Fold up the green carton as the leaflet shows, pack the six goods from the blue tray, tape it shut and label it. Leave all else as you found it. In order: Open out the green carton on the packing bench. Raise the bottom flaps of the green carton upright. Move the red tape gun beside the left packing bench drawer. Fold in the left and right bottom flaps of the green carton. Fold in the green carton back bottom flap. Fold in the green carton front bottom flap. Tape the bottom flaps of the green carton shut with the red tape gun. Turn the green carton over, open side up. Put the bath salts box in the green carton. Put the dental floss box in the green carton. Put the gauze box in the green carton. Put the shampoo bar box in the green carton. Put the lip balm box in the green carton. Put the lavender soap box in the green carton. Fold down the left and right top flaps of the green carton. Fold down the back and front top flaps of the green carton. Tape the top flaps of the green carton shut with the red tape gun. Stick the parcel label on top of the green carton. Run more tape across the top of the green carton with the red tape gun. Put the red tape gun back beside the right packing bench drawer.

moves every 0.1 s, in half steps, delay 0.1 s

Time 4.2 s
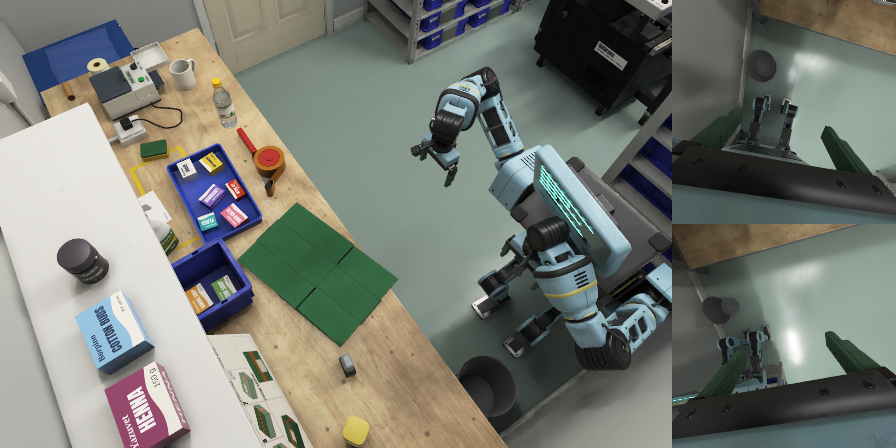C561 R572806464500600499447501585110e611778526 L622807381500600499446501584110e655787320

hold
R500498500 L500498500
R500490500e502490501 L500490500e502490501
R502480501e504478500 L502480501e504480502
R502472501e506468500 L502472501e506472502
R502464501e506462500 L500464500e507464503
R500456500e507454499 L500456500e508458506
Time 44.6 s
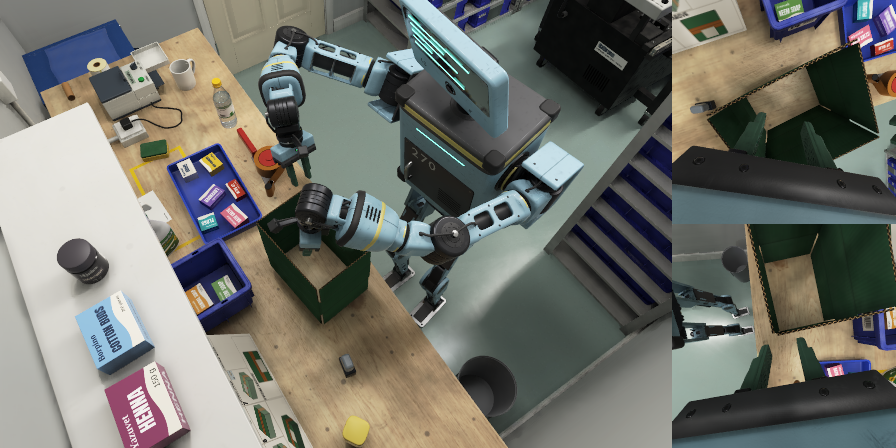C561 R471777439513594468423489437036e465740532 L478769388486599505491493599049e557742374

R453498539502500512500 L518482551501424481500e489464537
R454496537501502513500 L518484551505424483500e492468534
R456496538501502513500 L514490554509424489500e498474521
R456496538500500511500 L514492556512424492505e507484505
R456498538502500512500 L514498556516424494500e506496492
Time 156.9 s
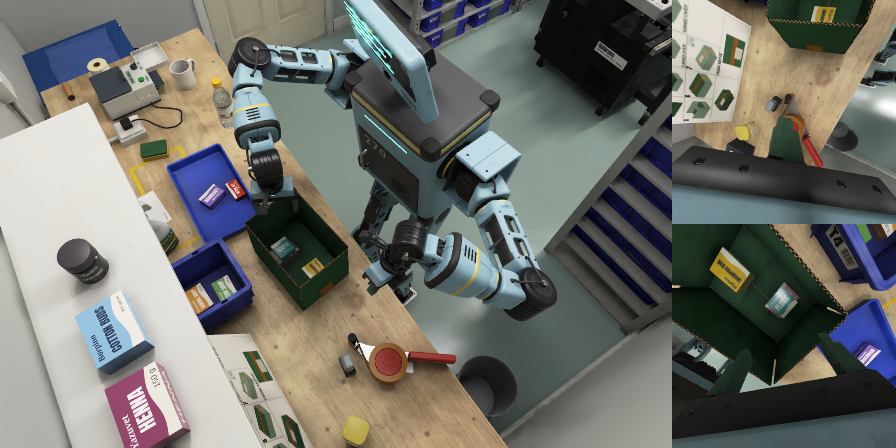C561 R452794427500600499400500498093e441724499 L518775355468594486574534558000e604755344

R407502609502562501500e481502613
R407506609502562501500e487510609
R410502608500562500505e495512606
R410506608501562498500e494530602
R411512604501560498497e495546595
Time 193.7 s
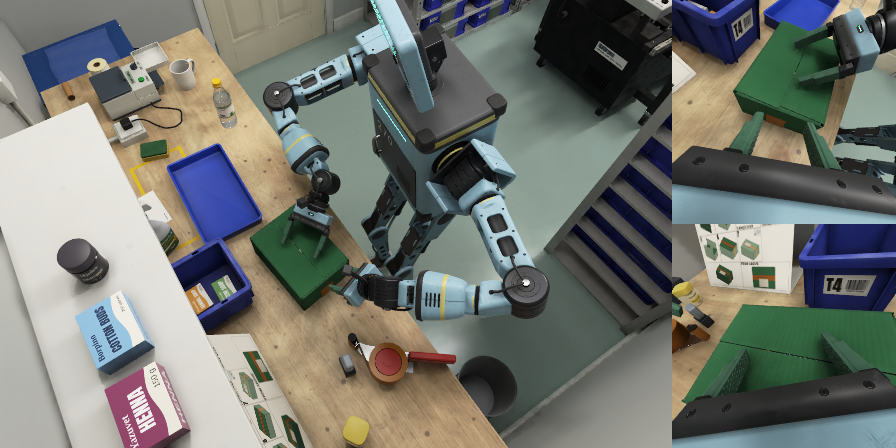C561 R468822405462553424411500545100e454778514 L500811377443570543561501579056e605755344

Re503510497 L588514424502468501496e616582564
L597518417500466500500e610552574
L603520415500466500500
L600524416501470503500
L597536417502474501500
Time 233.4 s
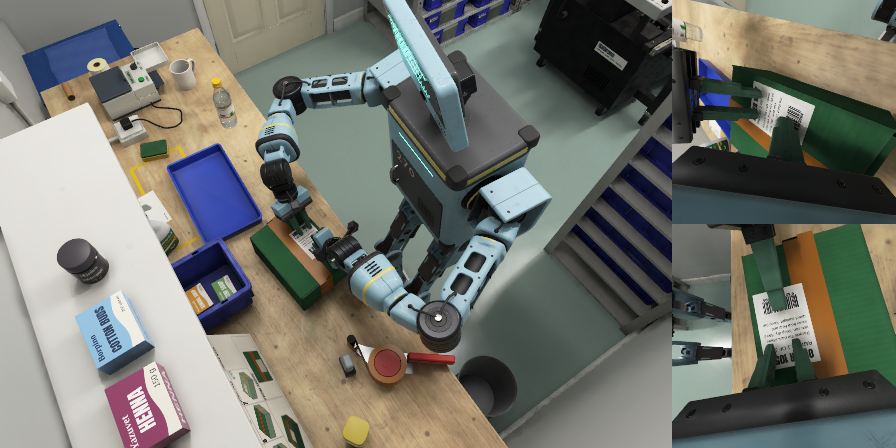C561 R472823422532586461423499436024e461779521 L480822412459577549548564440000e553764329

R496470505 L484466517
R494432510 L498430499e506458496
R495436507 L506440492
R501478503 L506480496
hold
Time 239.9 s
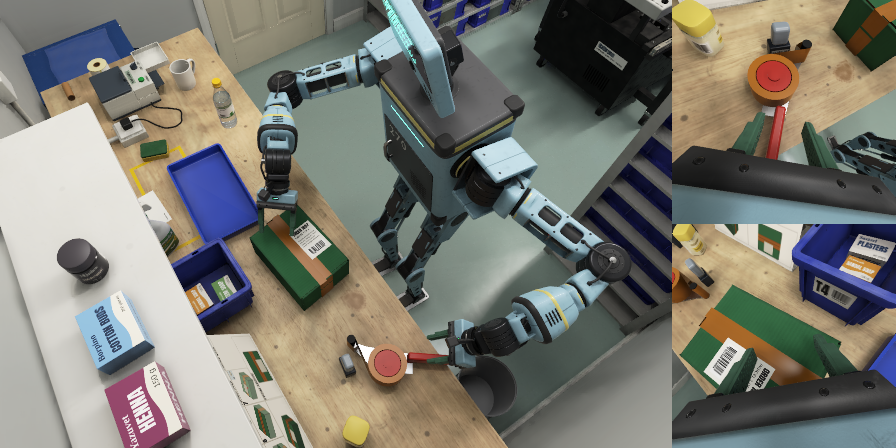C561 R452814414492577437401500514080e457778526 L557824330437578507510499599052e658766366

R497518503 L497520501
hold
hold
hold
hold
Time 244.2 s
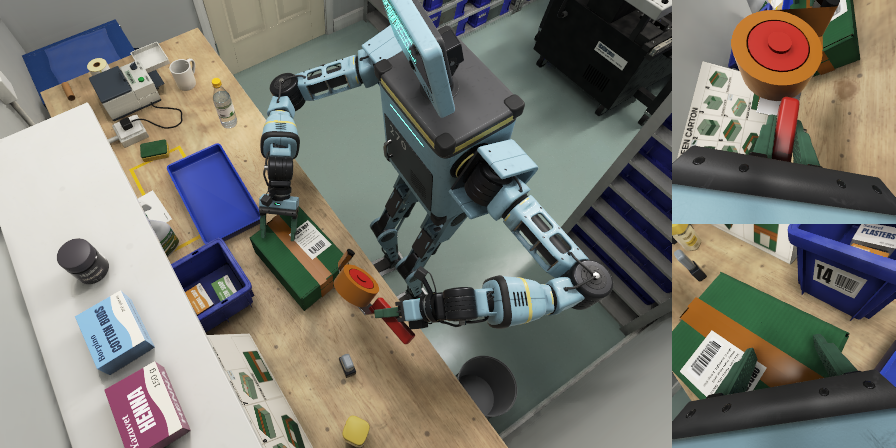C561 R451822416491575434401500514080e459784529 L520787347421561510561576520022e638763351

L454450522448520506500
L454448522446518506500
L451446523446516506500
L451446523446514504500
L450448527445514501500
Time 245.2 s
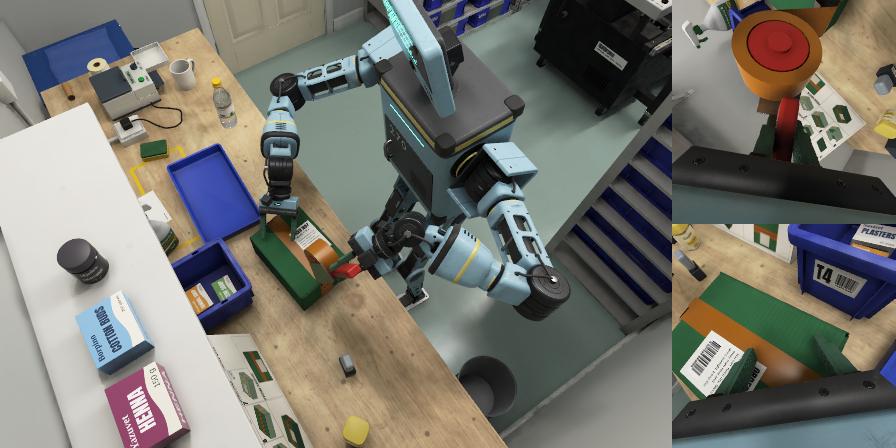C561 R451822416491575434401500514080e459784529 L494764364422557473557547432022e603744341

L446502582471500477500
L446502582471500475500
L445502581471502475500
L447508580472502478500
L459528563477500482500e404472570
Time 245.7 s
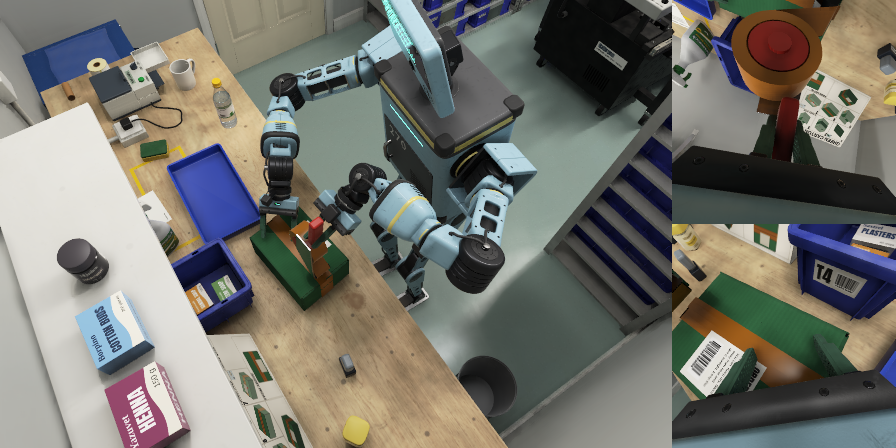C561 R451822416491575434401500514080e459784529 L479765386436563456563510423022e566727353

L470546542484500487500
L483544519
L496534505499500497500
L502518501
hold
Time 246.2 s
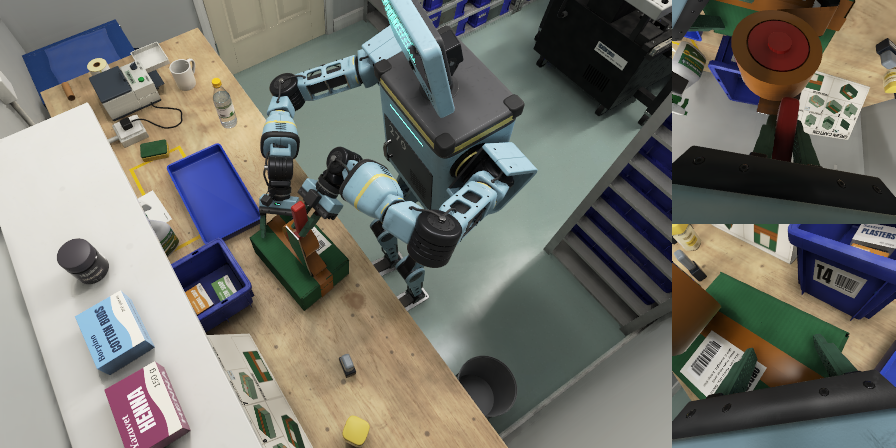C561 R451822416491575434401500514080e459784529 L472773396442562447563493423022e549724365

hold
hold
L514514482
R504524506 L528512464506500500500
L534510454511500505500
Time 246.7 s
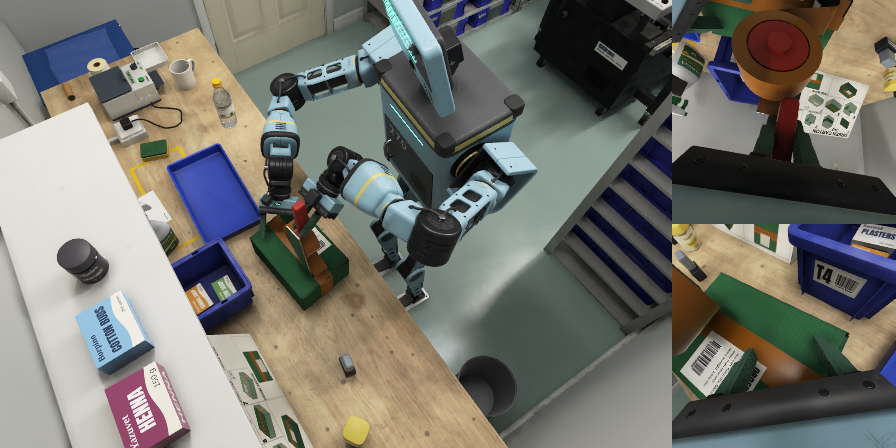C561 R451822416491574434401500514080e459784529 L473773396442562446563492423022e550724364

L534508454515500511500
L536508454519500512500
L537508453519500512500
L539510449521500513500e589532453
L543516444524500516500e601542455
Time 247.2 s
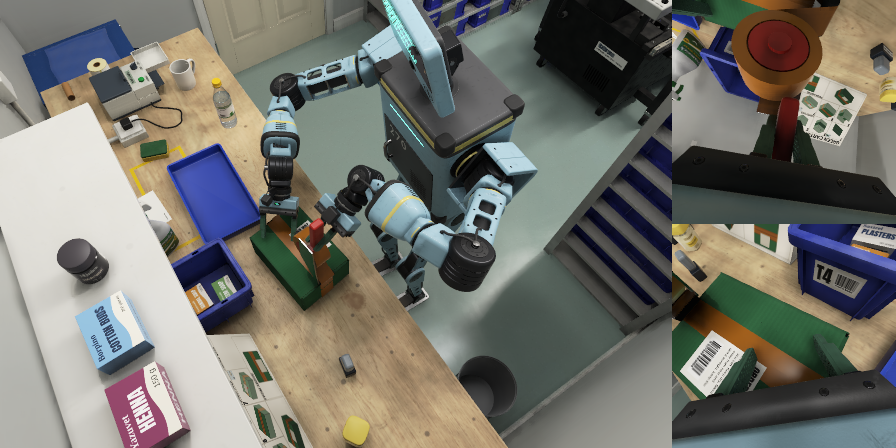C561 R451822416491574434401500514080e459784529 L482772384436562454563508423022e568730351

L548516438532500526500
L557524426537498531500
L561530421537498531500
L560534423536500528500
L553544431536498528500
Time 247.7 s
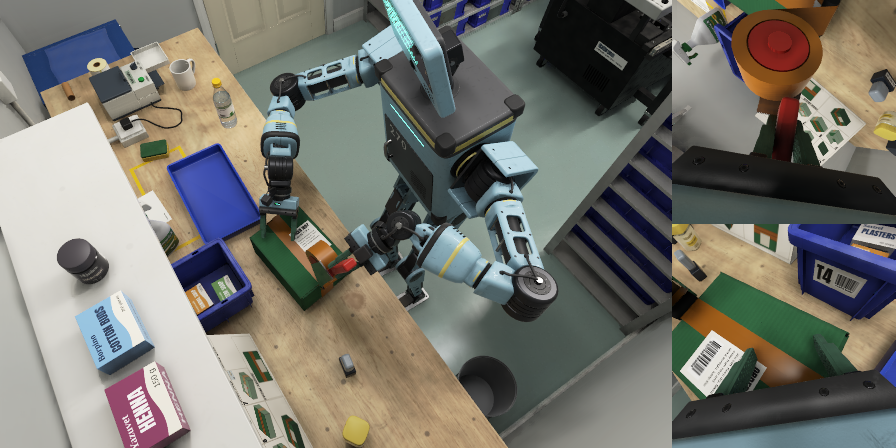C561 R451822416491575434401500514080e459784529 L496777367421555474555547431022e605749341

L545548443538498533500
L542558450540500534500
L540562452538500533500
L533558457533498529500
L527550466529498523500
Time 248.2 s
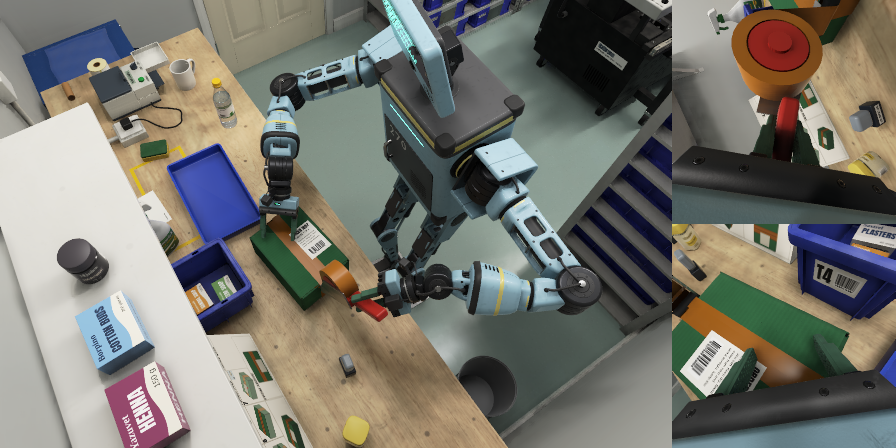C561 R451822416491575434401500514080e459784529 L508791351407536490536581455022e636763349

L515540485524500516500
L500526506511502509500
L489512517
L491504511504500502500
hold
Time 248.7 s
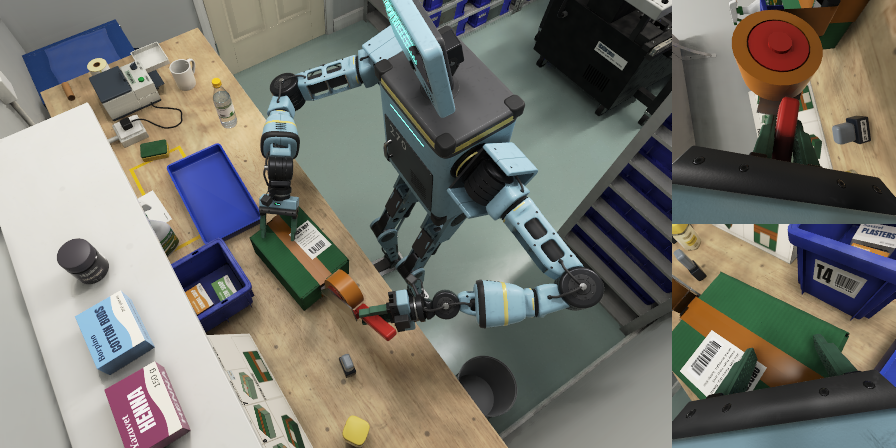C561 R451822416491575434401500514080e459783529 L511801347404526494527590466022e640769352

hold
L495506511
L495518511e496508498
L494522508e492498494
L496524509e490494494
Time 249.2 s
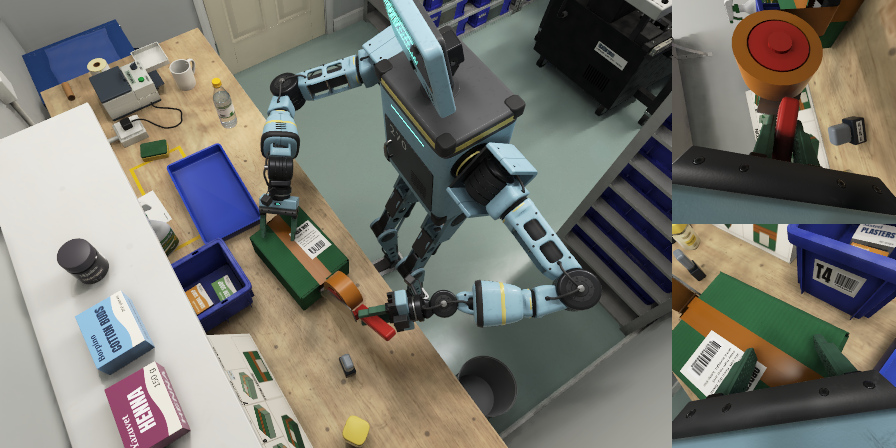C561 R451822416491575435401500514080e459783529 L511804347404526493527590467022e639770351

L496520509e492494494
L496518509e490492494
L496522509e484490491
L495518511
hold
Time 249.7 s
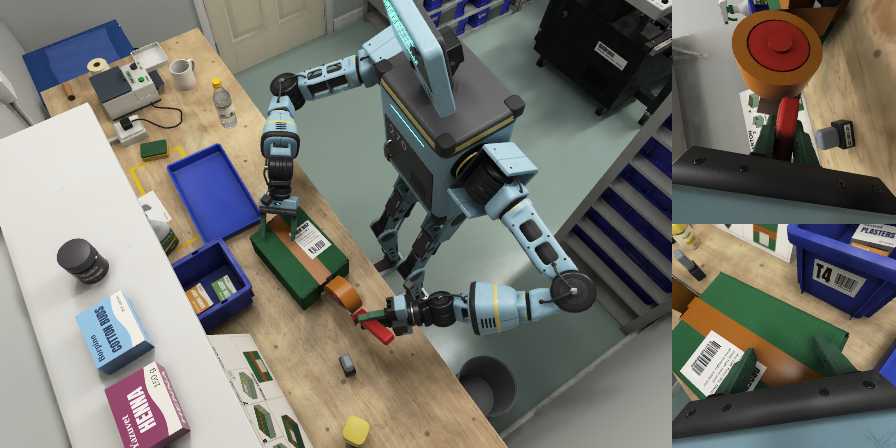C561 R451822416491575435401500514080e459783529 L511812347404526494526591467022e635767349

hold
L495490511504502502500
L492482514500502500500
L488476519495502496500
L487472521493502495500
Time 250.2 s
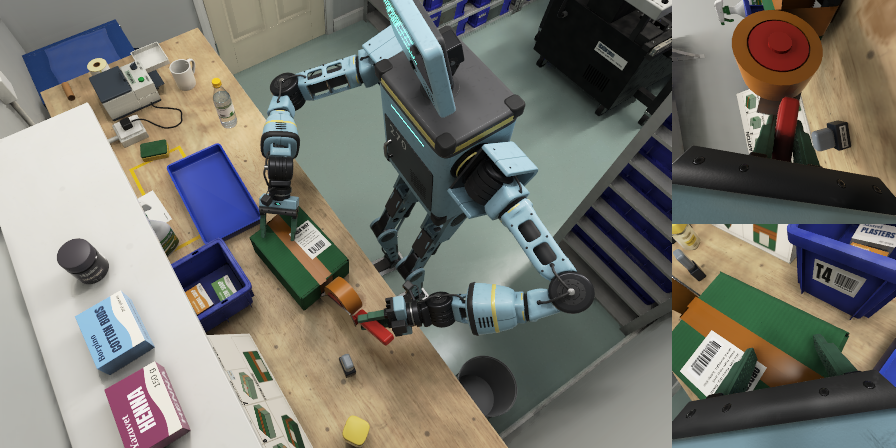C561 R451822416491575435401500514080e459783529 L511813348404528494528590466022e634766348

L487468521493500495500
L487464521493502495500
L484460522492502494500
L482458523489502491500
L479458524487502490500
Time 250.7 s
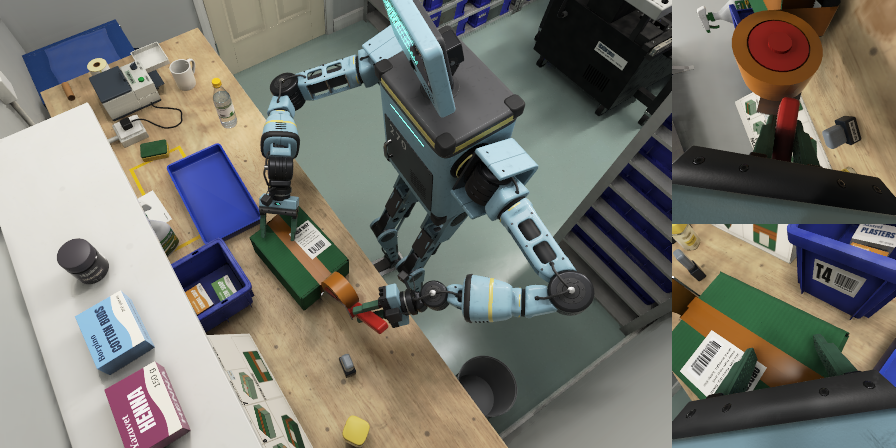C561 R451822416491575434401500514080e459783529 L508807352408537490537581455022e632764347

L474458530482502486500
L469460539479502483500
L464464544476502479500
L470466535479500483500
L494478510495502496500
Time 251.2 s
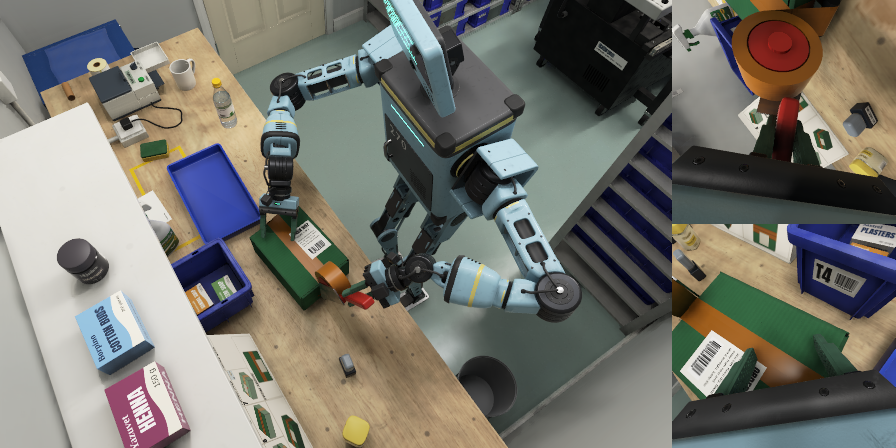C561 R451822416490575434401500514080e459783529 L501797360416550480550561439022e619758343

L517490481509502510500
L531496463512500512500
L532496459510500508500
L530498460510500508500
L528498464510500508500
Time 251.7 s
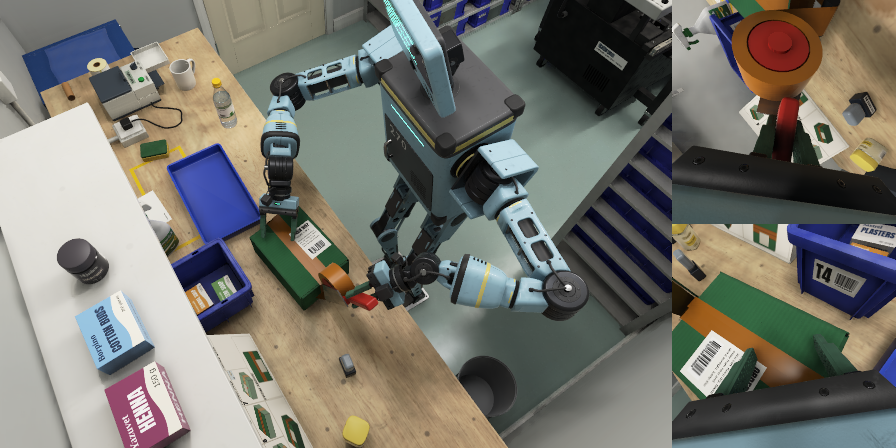C561 R451822416491575434401500514080e459783530 L505794355415549482549563440022e626760345

L517498479506498507500
hold
L497498501502500501500
hold
hold
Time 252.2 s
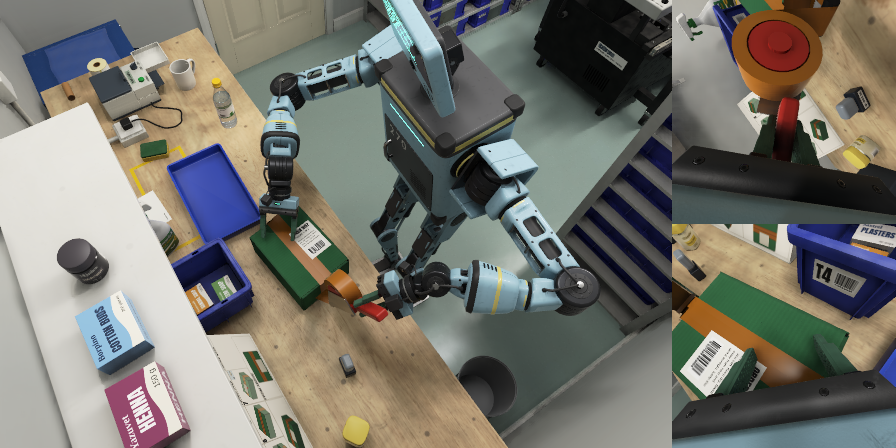C561 R451822416491575434401500514080e459783529 L509794350413547483547567442022e633762348

R505472504 L494442489519500512500
R505424504 L492392477536498522500
R502408501 L508410475548492520500
R504446502 L526472478555488508500
R502478501 L536518480559488499500
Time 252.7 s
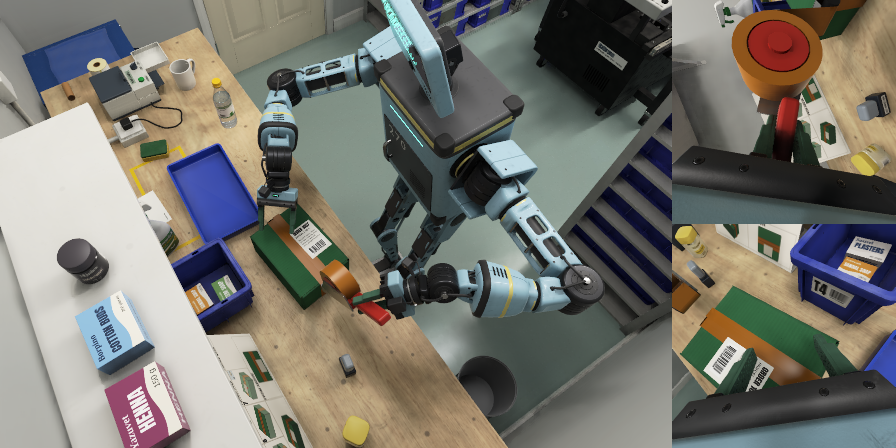C561 R452810417491576436401500514080e457777529 L509779347409541491541582461022e636763349

R498492499 L542538483559488494500
R499500502 L545550486560486492500e530520521
R498498510502498501500 L544552488560486492500e528520520
R493494538507494505500 L541548489558486492500e521518517
R485482567511490511500 L540542488551484491500
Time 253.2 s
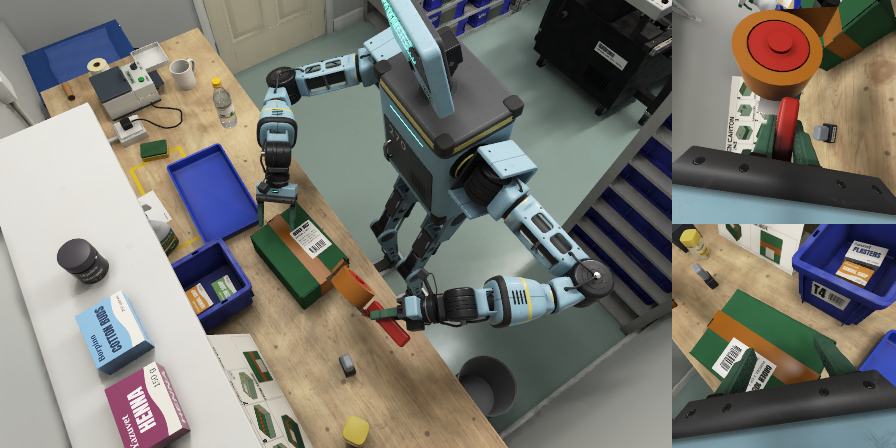C561 R452806418491577437401499513080e456774531 L521790342412547506547586520022e646768356

R477482601518484514500e495468574 L534538492541484491500
R472470625522480516500e501458591 L526524494529486493500
R471468637524480516500e509460597 L520518493525488493500
R471470637524480516500e516464596 L520518493523488492500
R470470635525480519500e522468594 L519518495523486492500
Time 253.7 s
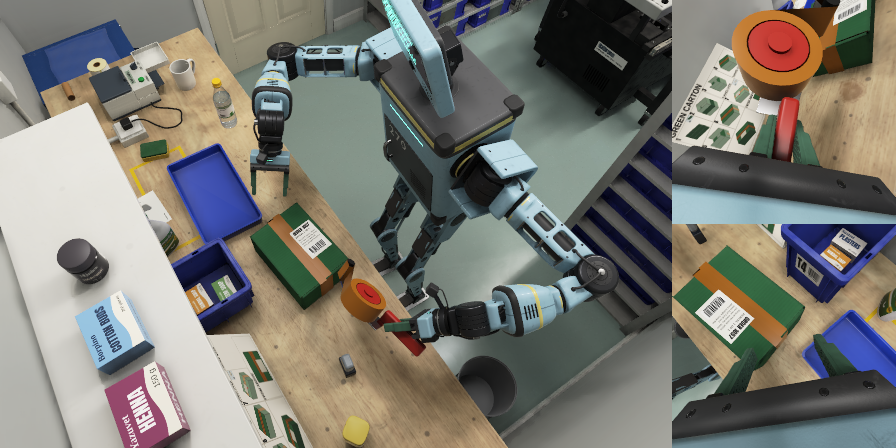C561 R445799445489585448401485498080e457767550 L529798340415552510549572549022e649769358

R469468637525480519500e528470590 L519516495522486494500
R469468637525480517500e534474586 L519516495522488494500
R467466636525478517500e540478582 L520516493522488494500
R467466636523478518500e545480579 L520518493522486494500
R469466632523480518500 L523522492525484493500
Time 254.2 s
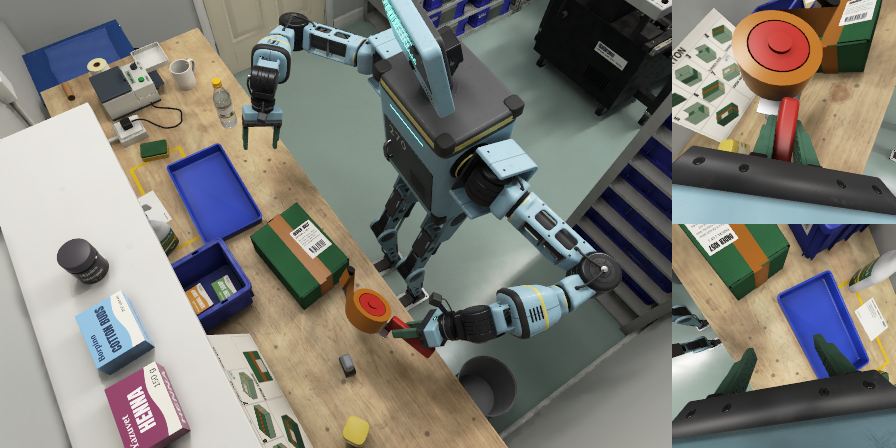C561 R437790482481592465408471474080e465759574 L534803338418557510547556569022e652768360

R474472615520484515500 L530538491529478488500
R479478587517488511500 L538554486534472482500
R486488548510492506500 L544570484538466477500
R495496517 L544580482536462476500
R498500504 L546588484534464475500e495492496
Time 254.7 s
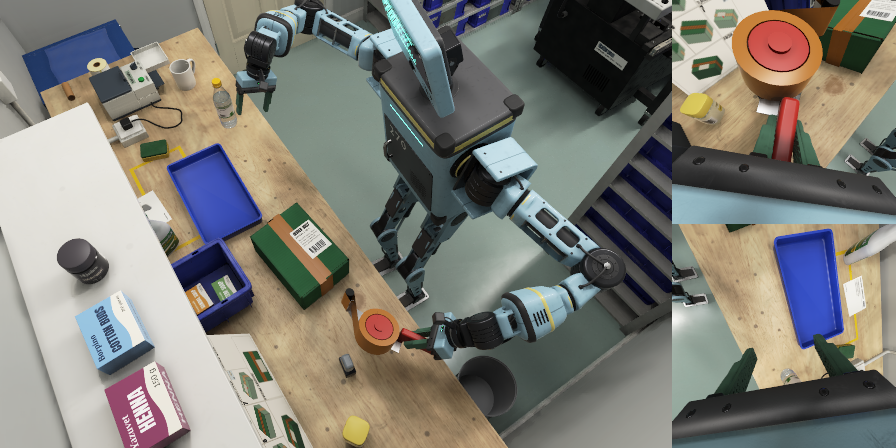C561 R430783509474594476417466457080e475757589 L543816334426567508533526591022e654766362

L543592485532468476500e486496488
L528592490521478485500e481502483
L512588496509490495500
L504566502502498501500
L502538501
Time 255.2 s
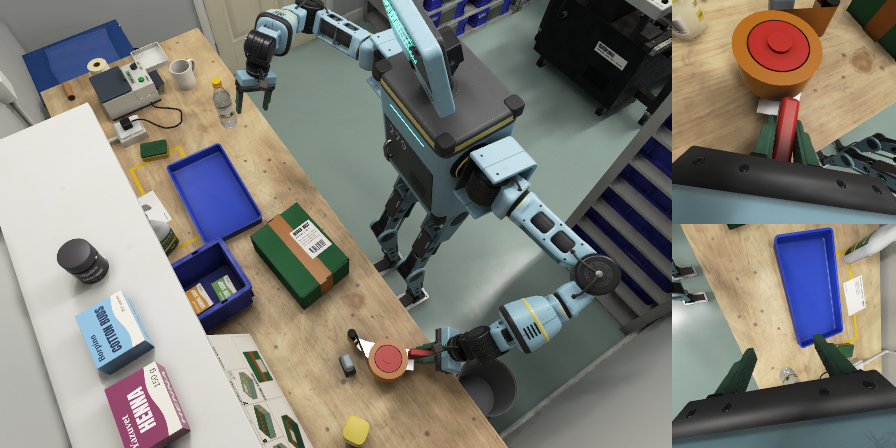C561 R430783509474594476417466456080e475757589 L552841331438578508511500599022e649765358

L500514500
L499504502497500501530
hold
hold
hold
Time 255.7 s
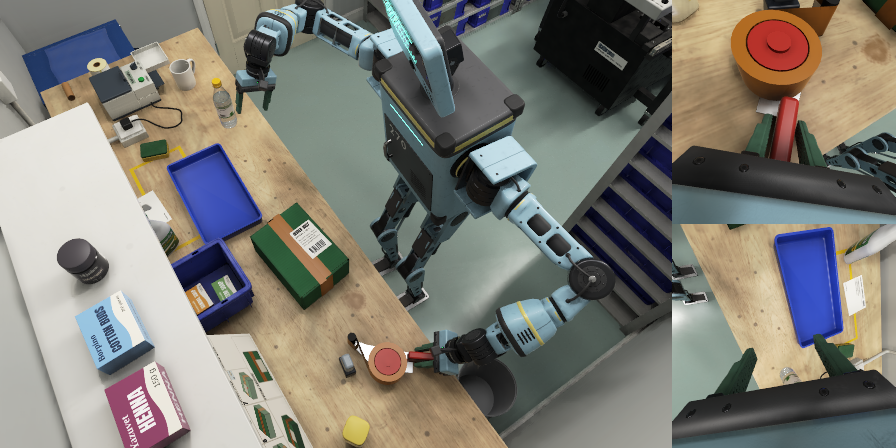C561 R430783510474594476417466457080e475757589 L552847331438578507511501599040e647765356

L502494501
L507466499
L513432499
L515418500
L515422500
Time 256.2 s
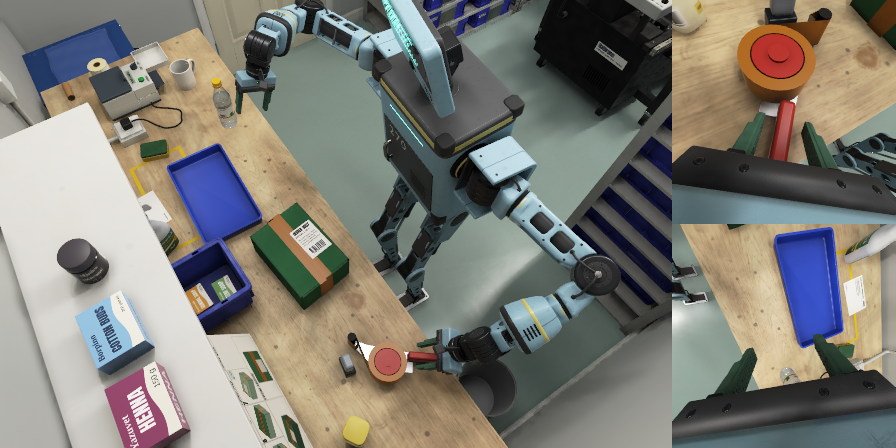C561 R430783509474594476417466457080e475757589 L553839331437577507511501599052e651765360

L509452499
hold
hold
hold
L500500500
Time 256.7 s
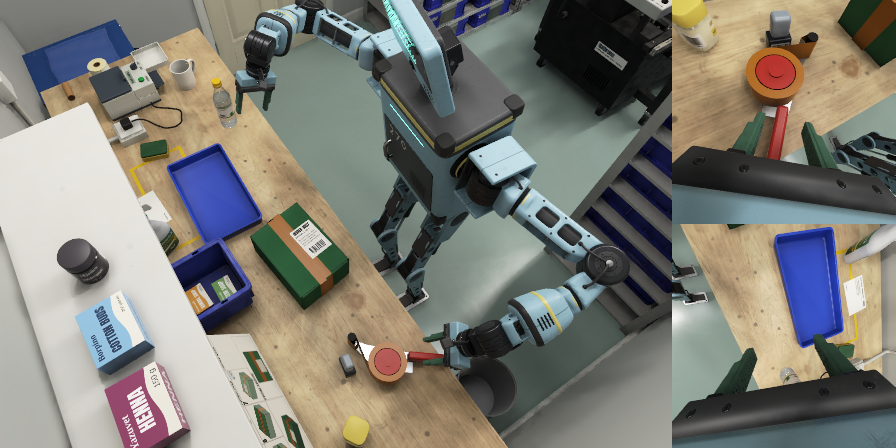C561 R430783509474594476417466457080e475757589 L556828331437578507511500599052e655764363

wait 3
R502500501
L502500501
hold
hold
L497510501498500469500e470492472
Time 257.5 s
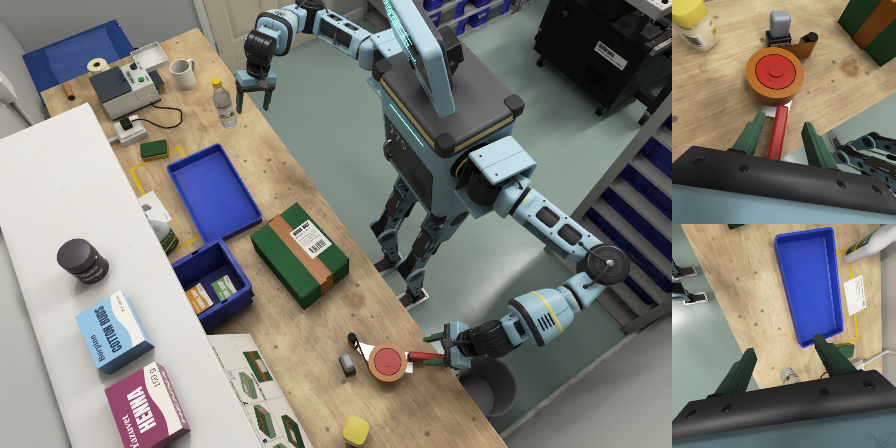C561 R431783510474594476417466457080e475757589 L556828331437578507511500599052e655764363

L497518501496502438500e435484443
L494518500494500426500e412488431
L496516498492498425500e396498433
L498514499490500424500
R500498500 L500508500491500429500
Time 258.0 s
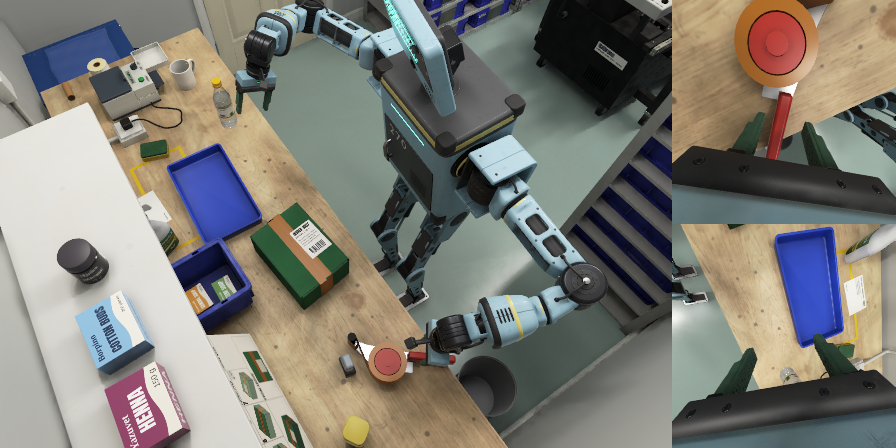C561 R430784510474594477416466456080e476756589 L555833331489599502511499599052e638762350

L498500499494500456500
hold
L502500501499500497500
hold
L500506500
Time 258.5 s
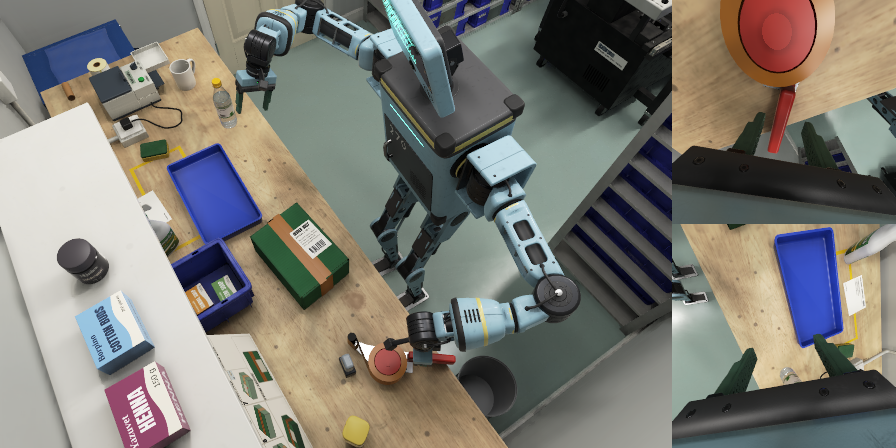C561 R431783510474594476417466457080e475757589 L555833331515599498511500599052e622762343

L502540494
L504570491500498500500
L503570493
L501550498
L500524500
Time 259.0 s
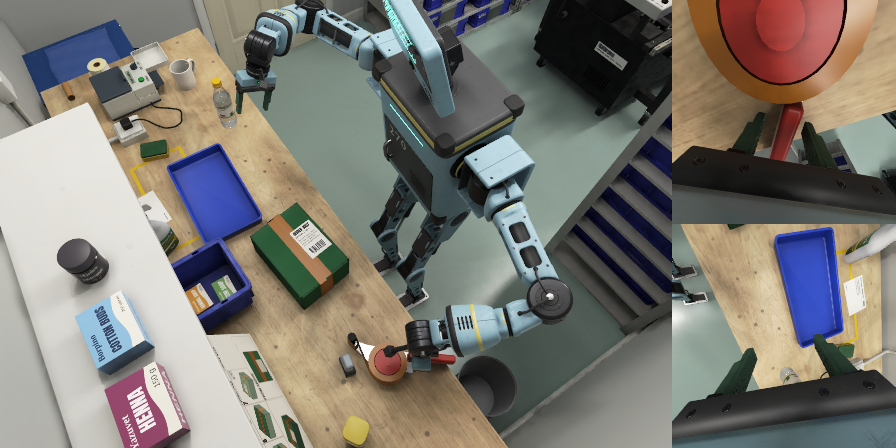C561 R430783509474594476417466457080e475757589 L556846330516599499510500599052e619764343

hold
L500500500
L500500500500500500460
L500500500500500500460
L500500500500500500460
L500500500500500500464
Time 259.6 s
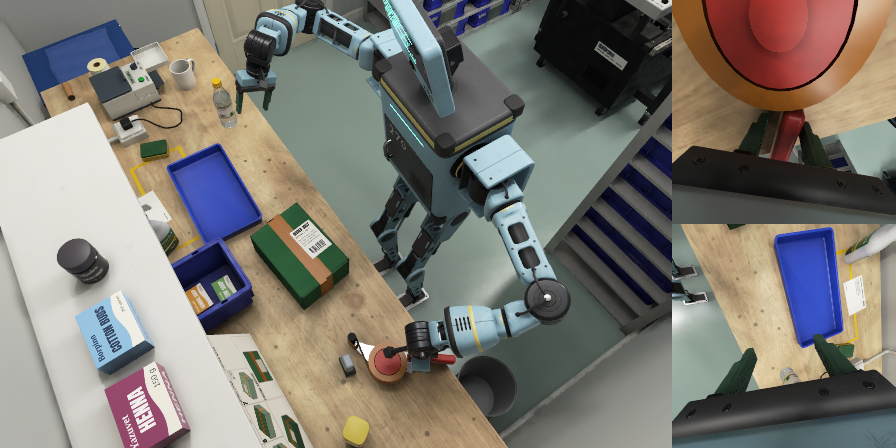C561 R430783510474594476417466457080e475757589 L556848330516599498510500599036e618765342

hold
hold
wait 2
L500446500
L500392500
L495366502
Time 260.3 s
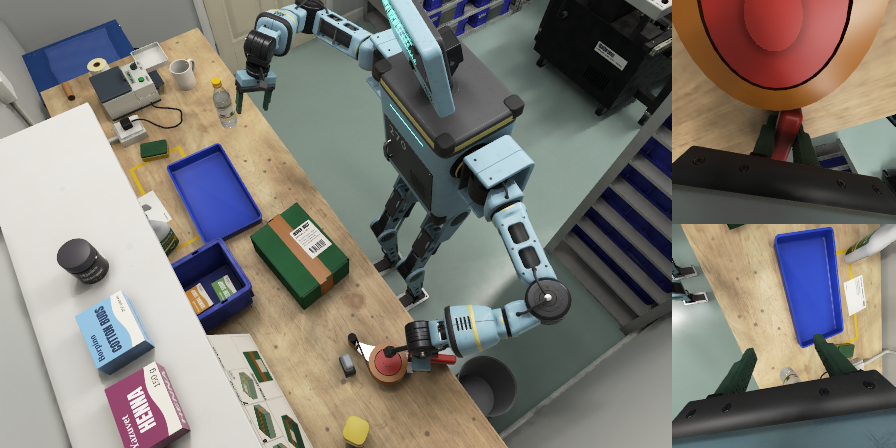C561 R430783509474594476417466457080e475757589 L556844330517599499510500599022e619764343

L493368512499496502500
L473382534499484502500
L453408561502470501500
L434444585502460501500
L424472598499454502500e433486485
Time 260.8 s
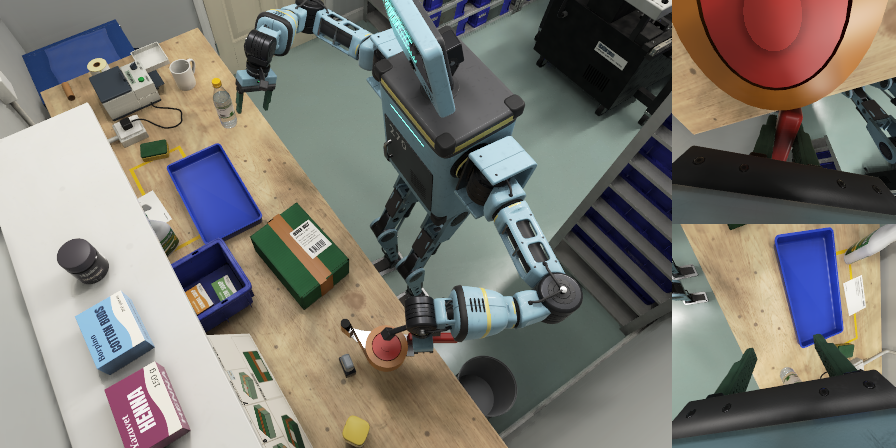C561 R431783509474594476417466457080e475757589 L551813337516599500498500600022e619760343

L421488606499452502500e423486487
L422490604501450503500e417490491
L422494604501450503500e413492496
L421494606501450503500e409492501
L421492606499450502500e406490508
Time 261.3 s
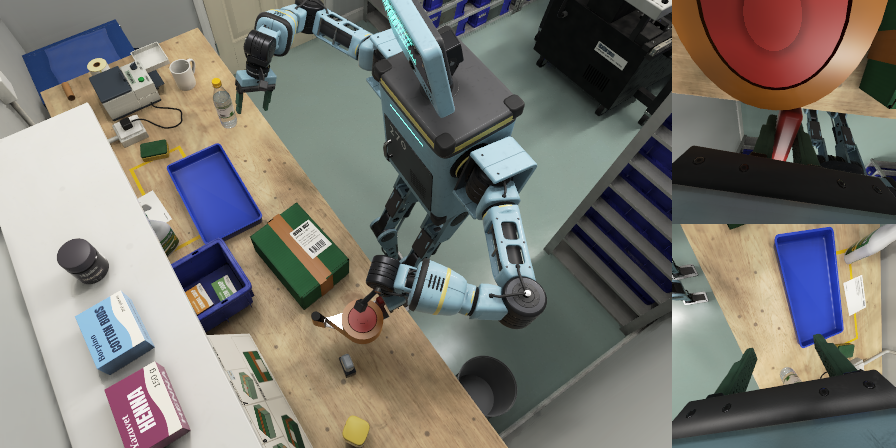C561 R430783509474594476417466457080e475757589 L530809365515599507453501588022e597757340

L422494604499450502500e403490514
L420494603499450502500e402490522
L421496601499450502500e402492528
L421492601498450504500e402490537
L423496602497450501500e402492544
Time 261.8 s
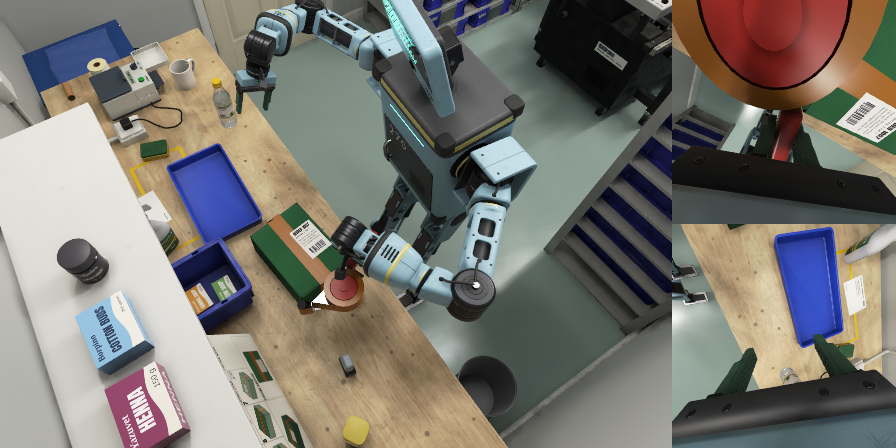C561 R430782509474594476417466457080e475756589 L509808393510599514418500557022e569754345

L420496603497450501500e402490552
L421498601499452502500e407490561
L421498601499452502500e411488569
L422498600497450501500e414488577
L422498600498450499500e419492585
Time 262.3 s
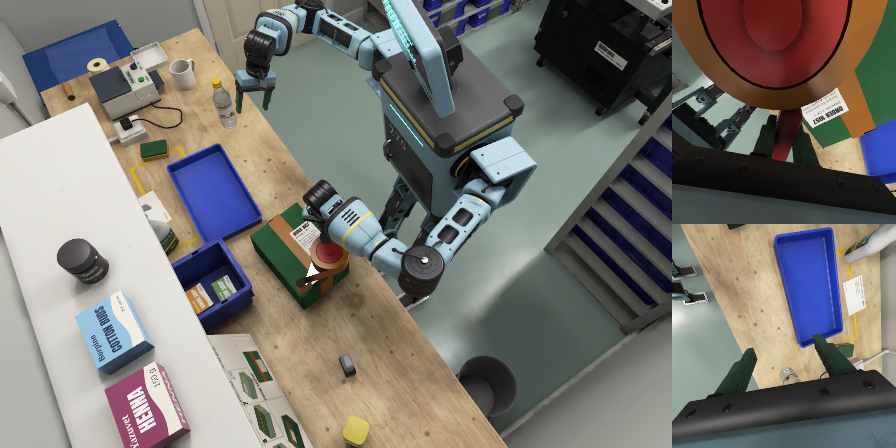C561 R430782510474594476417466457080e475757589 L487807422502599517401500513022e543752360

L421496601497450501500e425490592
L421498601497450501500e430490601
L422500600498450499500e436494608
L422496598498450499500e445494616
L427498591498454499500e455498618
